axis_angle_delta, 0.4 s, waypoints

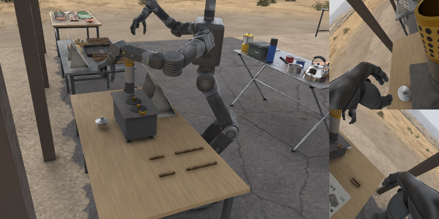R 475 -259 462, 1 1 -100, 76 66 2, 70, tips 15 4 124, 24 90 126, 6 89 126, -10 40 66, -21 40 59. L 518 354 325, -1 0 -100, -87 49 1, 30, tips 15 -25 124, 24 -70 125, 6 -70 125, -10 -40 66, -21 -39 59. Base. Camera 52 1752 883, 9 -89 -45, -99 -13 4

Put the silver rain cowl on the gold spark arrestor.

right position: -2.6 -7.9 -2.0; rotation: -0.09 0.18 0.98 3.7; gripper: 7.0; thumb: 0.0 -0.1 0.0; index: 0.0 -0.1 0.0; middle: 0.0 -0.1 0.0; ring: 0.0 0.0 0.0; little: 0.0 0.0 -0.1
left position: 2.5 0.1 -9.7; rotation: -0.02 -0.10 0.99 3.1; gripper: 3.2; thumb: 0.0 0.1 0.0; index: 0.0 -0.1 0.1; middle: 0.0 -0.1 0.0; ring: 0.0 -0.1 -0.1; little: 0.0 0.0 0.0
base: 0.0 0.0 0.0
